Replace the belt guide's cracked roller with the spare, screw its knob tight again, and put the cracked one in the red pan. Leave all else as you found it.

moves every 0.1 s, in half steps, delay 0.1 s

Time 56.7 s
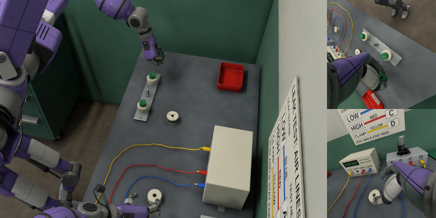C550 R486761366529565570593500462057t515510624i524582625m506583625r490540566e403686306 L497754535558570542513441580021t514472624i524436625m506435625r490457556e411671547

R501506498
hold
hold
hold
R505508508t500496500i500505500m500505500 Lt503481495
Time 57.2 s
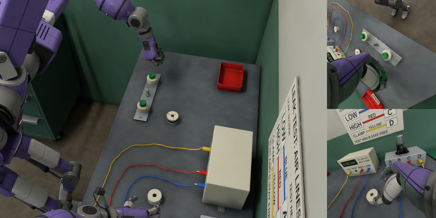C550 R486762365529565570593500462057t515510624i524582625m506583625r490540566e402688306 L497754535558570542513441580021t514472624i524436625m506435625r490457556e411672547

R511518517
R515534527e537524514
R521546536500502500500e548534520
R519554539
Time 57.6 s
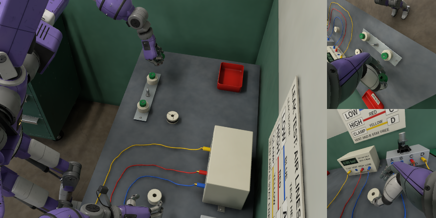C550 R488766369529565570593500463065t515507624i524587625m506587625r490540566e407690307 L497754535558570542513441580021t514472624i524436625m506435625r490457556e411671547

R518552537
R514546531
R510534523
R506520513
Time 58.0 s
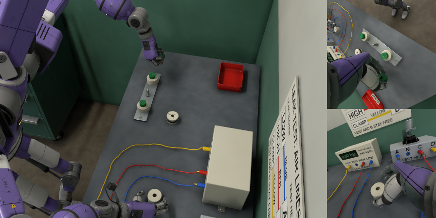C550 R492777377529565570593500462066t515507624i524587625m506588625r490540566e417698313 L497754535558570542513441580021t514472624i524436625m506435625r490457556e411671547

R502510505
hold
Lt504480494
hold
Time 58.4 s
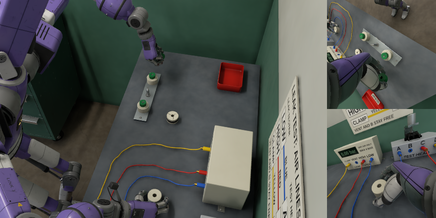C550 R493780378529565570592500462066t515507624i524587625m506588625r490540566e420700315 L497754535558570542513441580021t514472624i524436625m506435625r490457556e411671547

hold
Rt500506500i500494500m500495500
hold
Rt500506500i500495500m500495500 Lt502479493
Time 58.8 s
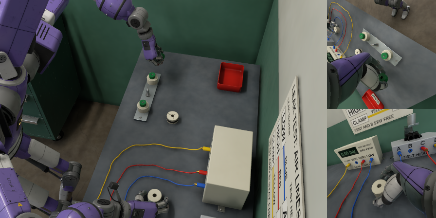C550 R493780378529565570592500462064t515508624i524586625m506587625r490540566e420700315 L497754535558570542513441580022t515472624i524436625m506436625r490457556e411671547

Rt500505500i500495500m500495500 Lt502478493i498512496
Rt500504500i500495500m500495500 Lm500509497
Rt500504500i500495500m500495500 Lt502478493i497513496
Rt500498500i500495500m500495500 Lm500509496
